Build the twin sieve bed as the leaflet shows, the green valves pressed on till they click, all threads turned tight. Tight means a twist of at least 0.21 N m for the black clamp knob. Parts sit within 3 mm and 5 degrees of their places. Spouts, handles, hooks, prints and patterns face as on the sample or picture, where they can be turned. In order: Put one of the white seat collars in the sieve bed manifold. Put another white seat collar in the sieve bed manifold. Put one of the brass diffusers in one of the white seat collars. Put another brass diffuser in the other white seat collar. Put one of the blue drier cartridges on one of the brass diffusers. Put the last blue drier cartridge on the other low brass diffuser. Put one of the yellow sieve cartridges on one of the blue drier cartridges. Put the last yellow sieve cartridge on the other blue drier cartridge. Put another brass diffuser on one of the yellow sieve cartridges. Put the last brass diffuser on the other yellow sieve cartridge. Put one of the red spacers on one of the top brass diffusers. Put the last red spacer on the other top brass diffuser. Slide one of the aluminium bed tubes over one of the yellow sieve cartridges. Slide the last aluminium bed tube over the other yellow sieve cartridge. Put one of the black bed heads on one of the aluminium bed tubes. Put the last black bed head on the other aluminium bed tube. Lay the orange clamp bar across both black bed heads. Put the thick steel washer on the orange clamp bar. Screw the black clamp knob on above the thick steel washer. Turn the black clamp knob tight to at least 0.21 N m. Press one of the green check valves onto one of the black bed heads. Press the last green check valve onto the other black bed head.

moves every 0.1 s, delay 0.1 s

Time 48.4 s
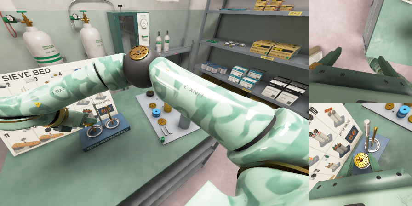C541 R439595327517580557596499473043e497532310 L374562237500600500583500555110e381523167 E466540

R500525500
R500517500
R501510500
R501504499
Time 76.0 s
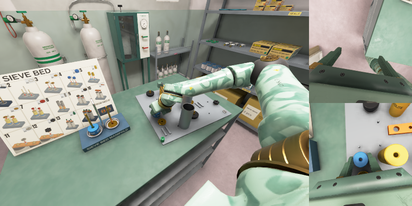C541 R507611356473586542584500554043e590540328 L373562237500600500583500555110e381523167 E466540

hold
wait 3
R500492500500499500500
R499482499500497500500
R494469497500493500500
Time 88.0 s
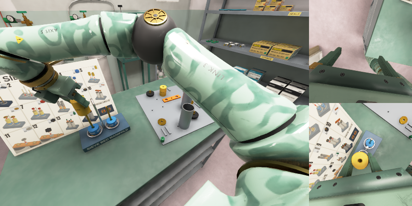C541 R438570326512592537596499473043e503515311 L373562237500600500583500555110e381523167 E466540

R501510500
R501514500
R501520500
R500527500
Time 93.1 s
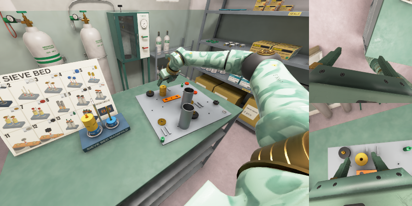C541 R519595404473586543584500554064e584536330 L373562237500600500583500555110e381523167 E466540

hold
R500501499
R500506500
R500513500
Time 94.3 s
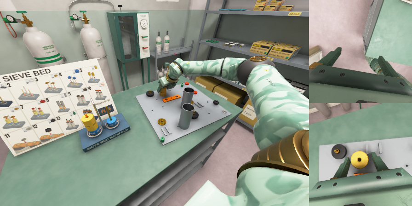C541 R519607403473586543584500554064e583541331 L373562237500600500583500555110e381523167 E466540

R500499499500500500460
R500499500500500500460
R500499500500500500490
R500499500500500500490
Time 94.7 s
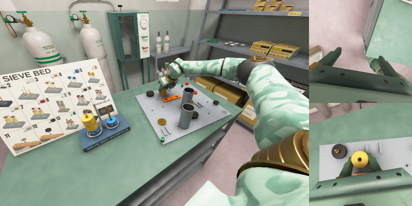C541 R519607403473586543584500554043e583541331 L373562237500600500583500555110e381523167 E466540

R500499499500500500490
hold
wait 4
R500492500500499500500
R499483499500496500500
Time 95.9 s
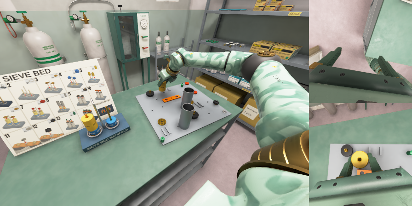C541 R515592400467586538575500566043e585536329 L373562237500600500583500555110e381523167 E466540

R463474464500481500500e496487500
R461477462499480500500
R461479460499480500500
R461479460500481501500
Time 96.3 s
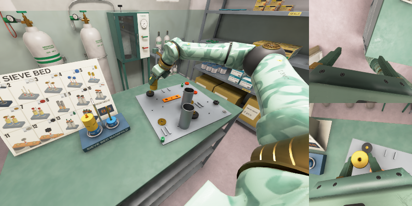C541 R499582384458587527554500584043e582531330 L373562237500600499583500555110e381523167 E466540

R461479460500480501500
R461480460499480500500
R462482459499480500500
R462483459500481501500e478488504
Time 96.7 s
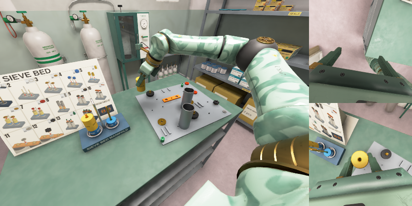C541 R482574368452586514528500596043e575528332 L373562237500600499583500555110e381523167 E466540

R463485458500481501500
R463487457500480500500
R463491457499480500500
R464494458499480500500
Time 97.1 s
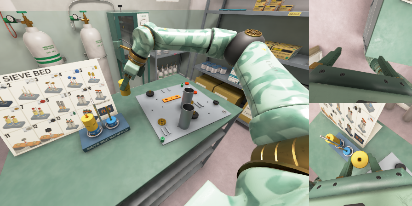C541 R466569351450586500500501600043e564524333 L373562237500600500583500555110e381523167 E466540

R467496460500482501500
R472498464500485501500
R481500474500489501500
R489501484500493500500
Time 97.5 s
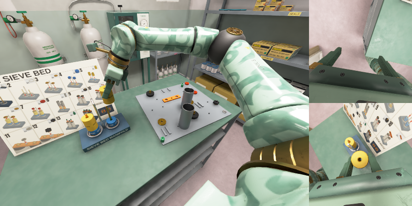C541 R454568337451586488478501598043e553524334 L373562237500600500583500555110e381523167 E466540

R495500493
hold
hold
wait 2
R501503500
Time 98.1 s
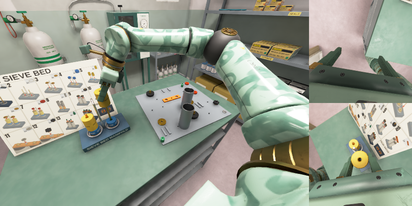C541 R453569335451586487476501597043e551524334 L373562237500600500583500555110e381523167 E466540

R501507499
R501510499
R501510500
R501514500
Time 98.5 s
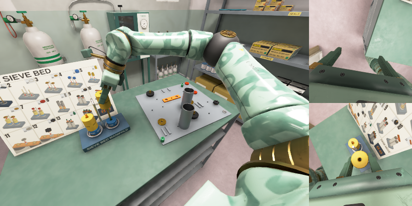C541 R453572335451586487476501597043e551526334 L373562237500600500583500555110e381523167 E466540

R500520500
R500527499
R500532499
R501531499
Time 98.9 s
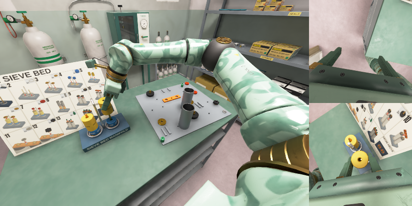C541 R453583335451586487475501597043e551531335 L373562237500600500583500555110e381523167 E466540

R501526500e501510501
R501518500
R500511499
R500505500
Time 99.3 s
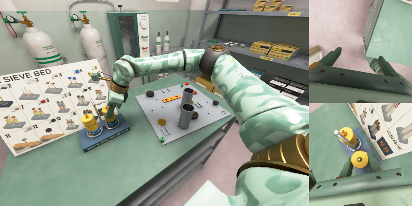C541 R453592335451586487476501597043e551535336 L373563237500600500583500555110e381524167 E466540

hold
hold
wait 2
R501500499500500500511
hold
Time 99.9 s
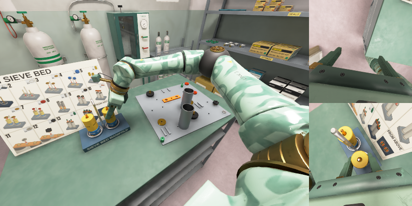C541 R453593335451586487475501597043e551535336 L373563237500600500583500555110e381524167 E466540

hold
hold
R500498500
R500492500
R501484500
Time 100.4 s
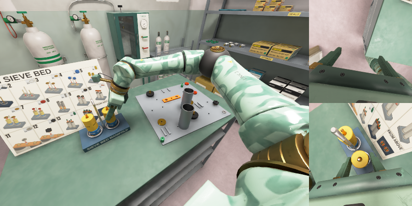C541 R453592335451586487475501597054e551535336 L373563237500600500583500555110e381524167 E466540

R506474501
R513470504500499499510
R527476509500499498500
R539486513501499497500
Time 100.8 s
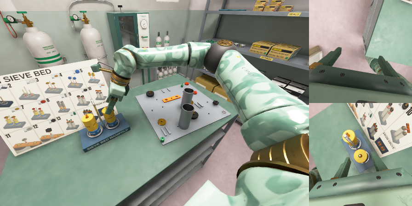C541 R459581337452587487475501597064e556530335 L373563237501600500583500555110e381524168 E466540

R549491517501499497500
R553493520501498497500
R554493521501498496500
R554493521501498496500
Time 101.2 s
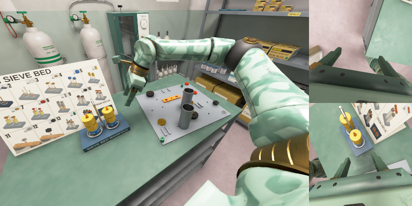C541 R479578344456589487473500596064e573529333 L373563237501600500583500555110e381524167 E466540

R553492522501498496500
R553492523501499496500
R553491524501499496500e528497487
R553491525501498496500
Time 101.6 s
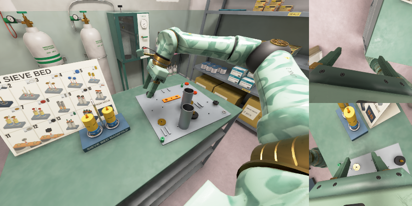C541 R501575354460591487471501596064e587529327 L373563237501600500583500555110e381524167 E466540

R552490525501498496500
R552490526501499496500
R552490526501499496500
R551490526501498496500
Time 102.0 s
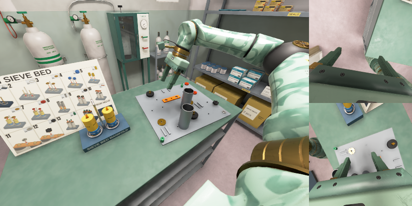C541 R523571364464593488469501595064e595530323 L373563237501600500583500555110e381524167 E466540

R551493526502498495500
R552498527502498495500
R551509526502498495500
R548520524502498495500
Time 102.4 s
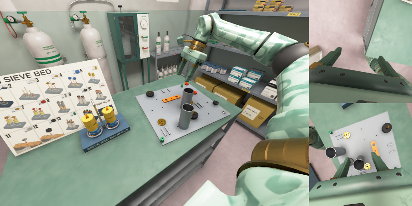C541 R546571375471595489466501594064e599530321 L373563238500600500583500555110e381524167 E466540

R540534520502498494500
R531544516502499494500
R520552510502499495500
R512554505502498496500
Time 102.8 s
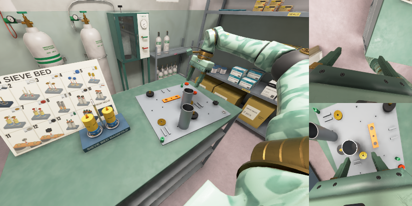C541 R557587380477597490464501593064e600535321 L373563237500600500583500555110e381524167 E466540

R506551502502498496500e500511502
R502544501e498508502
R500531500501500498500
R501520499
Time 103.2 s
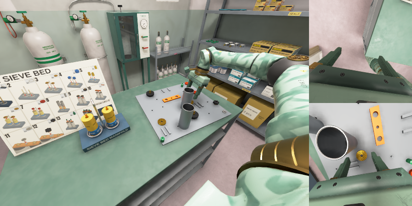C541 R559605380481598491462502593064e600538321 L373562237501600500583500555110e381523167 E466540

hold
R500502500
hold
hold
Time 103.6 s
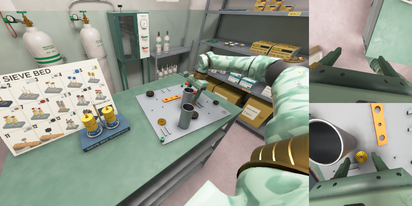C541 R559607380482598491462502593064e599539322 L373562237500600500583500555110e381524167 E466540

R500503499
R500509499
R500514499
R500516500
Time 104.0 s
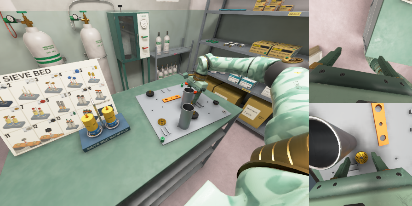C541 R559611380482598491462501593064e599540322 L373562237500600500583500555110e381524167 E466540

R500514500
R500510500
hold
hold
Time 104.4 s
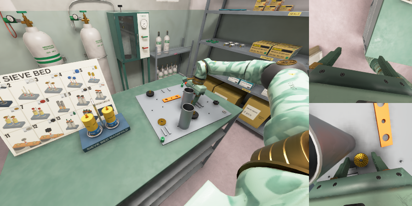C541 R559615380482598491462501593064e598541323 L373562237500600500583500555110e381524167 E466540

hold
R501500499500500500460
R501500499500500500460
R500500500500500500460
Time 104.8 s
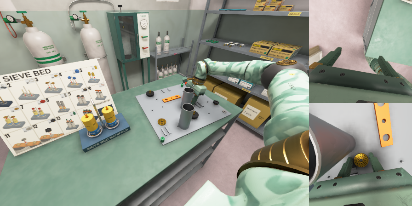C541 R559615380482598491462501593043e598541322 L373562237500600500583500555110e381524167 E466540

R500499500500500500490
R500499500500500500490
R500499499500500500490
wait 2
R501500500
hold
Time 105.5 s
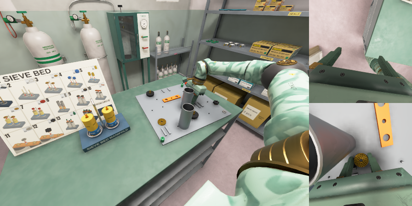C541 R559615380482598491462502593042e598541322 L373562237500600500583500555110e381524167 E466540

hold
R500492500500499500500
R500482500
R500466500501498500500
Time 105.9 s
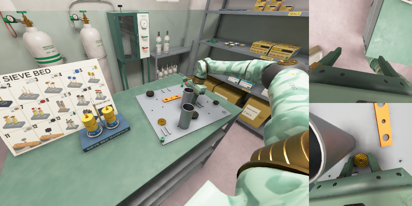C541 R559612380482598491461501592042e599540322 L373562237500600499583500555110e381523167 E466540

R499453499500498500500
R497445498500497500500
R495443497500497500500
R493442496500497500500e495479500
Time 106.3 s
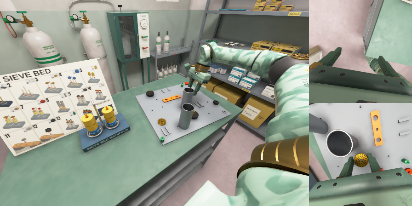C541 R558591380482598491458500591042e600535320 L373562237500600500583500555110e381524167 E466540

R489443494499497500500
R481448491499497500500
R473456487500496499500
R464469482500496499500
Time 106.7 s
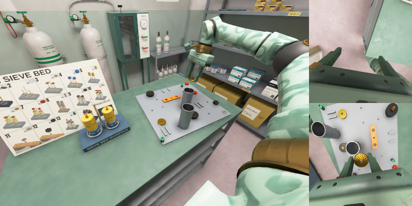C541 R548568376483598490453501588042e597526321 L373563237500600499583500555110e381524167 E466540

R457481478500497500500
R452488476500497501500
R450489475500497501500
R449489474499497501500
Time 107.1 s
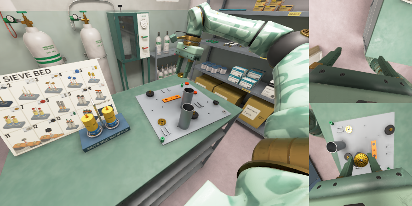C541 R531564368483598489450501587042e590522324 L373563237500600499583500555110e381524167 E466540

R448489474499497500500e474487508
R448489474500497500500e472486507
R449489475500497501500
R449489474500497501500
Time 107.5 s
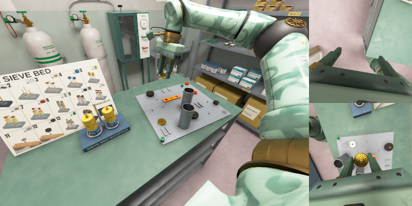C541 R509559358484598488446501584042e579517327 L373562237500600499583500555110e381523167 E466540

R449489475500497501500
R449489474500497501500
R449489475500497501500
R449490475500497501500
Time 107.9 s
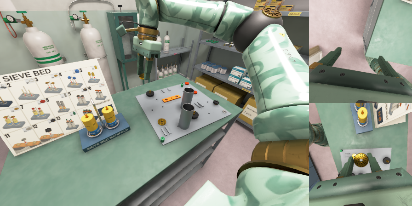C541 R488555348484598488443501582042e563513330 L373562237500600499583500555110e381523167 E466540

R449489475500497501500
R449489474500497501500
R449490474500497501500
R449493474500497500500
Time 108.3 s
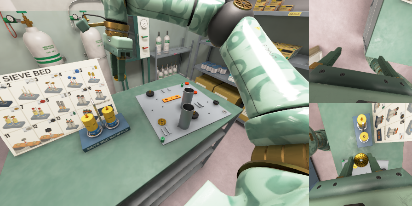C541 R466550338485598487439501579042e543509328 L373562237500600499583500555110e381523167 E466540

R449498475500497500500
R450508476500496501500
R454519478500496501500
R463533482500496501500
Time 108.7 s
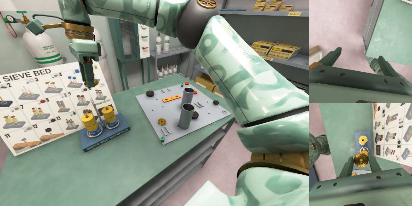C541 R445553328486598486435502576042e523511322 L373562237500600500583500555110e381523167 E466540

R472543486500496501500
R483547492501496501500
R491544496501497501500
R497533499500498501500
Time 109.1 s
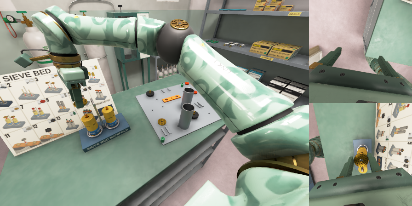C541 R436572324486598486431501572042e516521323 L373562237500600500583500555110e381523167 E466540

R500520500
R501509500
hold
hold
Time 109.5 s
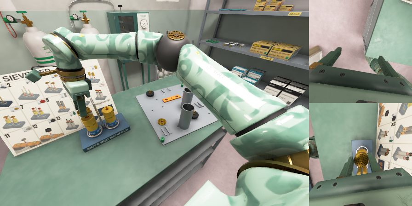C541 R436577324486598485430501572042e516524324 L373562237500600500583500555110e381523167 E466540

hold
R500503500
R500506500
R500508500
R500508500
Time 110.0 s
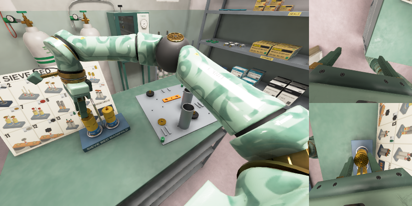C541 R436580324486598485430501572042e516525324 L373562237501600500583500555110e381524167 E466540

R500508500
R501509500
R501508500
R501506499
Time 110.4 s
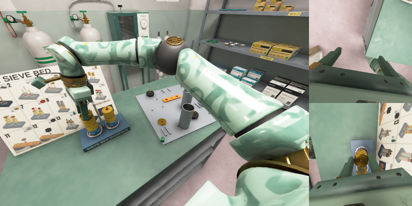C541 R436583324486598485430501572042e516528325 L373562237500600500583500555110e381524167 E466540

R500503499
hold
hold
hold
R500500500500500500511
